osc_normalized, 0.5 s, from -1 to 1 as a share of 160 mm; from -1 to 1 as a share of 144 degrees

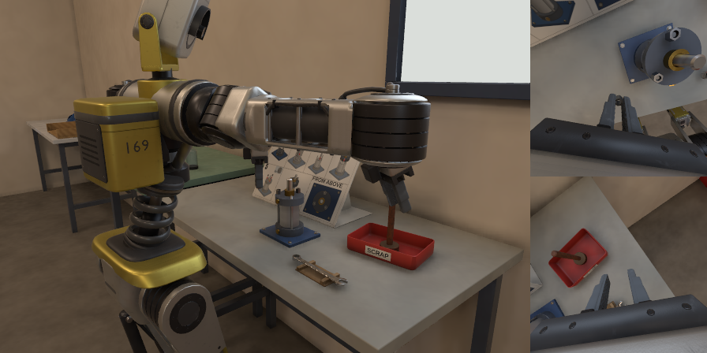R 361 -378 198, 37 -18 -91, -45 -89 0, 32. L 372 83 145, 0 0 -100, -60 -80 0, 12. Base. Camera -364 -765 473, 64 72 -26, 74 -67 -2

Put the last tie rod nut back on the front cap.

[0.000, 0.000, 0.000, 0.000, 0.000, 0.000, 0.41, 0.041, -0.475, 0.243, 0.000, -0.001, 0.387, 1.00, 0.000, 0.000, 0.000]
